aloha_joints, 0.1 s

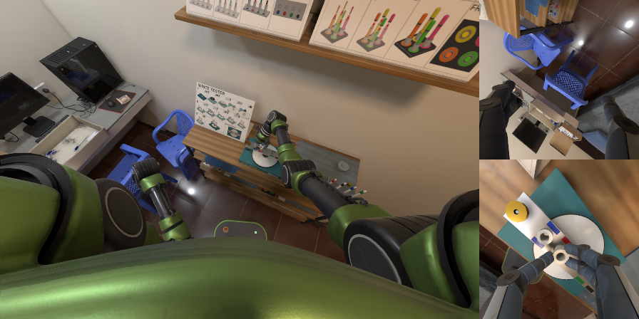R joints -9 33 47 34 -95 65, 613 -86 130, 3 -4 -100, 53 -85 5, 14, tips 0 -16 144, 12 16 146, -12 15 146. L joints 35 -18 124 -26 -106 -32, 327 461 224, 42 39 -82, -90 5 -44, 126, tips 0 75 145, 12 -74 147, -12 -74 147. Torso joints 825. Base. Camera 95 6 989, 44 4 -90, 8 -100 0
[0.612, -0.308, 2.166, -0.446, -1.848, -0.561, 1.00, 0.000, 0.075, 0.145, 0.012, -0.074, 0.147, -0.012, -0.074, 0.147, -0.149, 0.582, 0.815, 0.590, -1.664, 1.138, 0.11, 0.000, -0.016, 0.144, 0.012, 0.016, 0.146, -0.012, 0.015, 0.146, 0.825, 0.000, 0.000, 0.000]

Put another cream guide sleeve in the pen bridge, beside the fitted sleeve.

[0.612, -0.308, 2.166, -0.446, -1.849, -0.561, 1.00, 0.000, 0.075, 0.145, 0.012, -0.074, 0.147, -0.012, -0.074, 0.147, -0.149, 0.593, 0.770, 0.588, -1.635, 1.119, 0.00, 0.000, -0.007, 0.141, 0.012, 0.007, 0.143, -0.012, 0.008, 0.144, 0.825, 0.000, 0.000, 0.000]
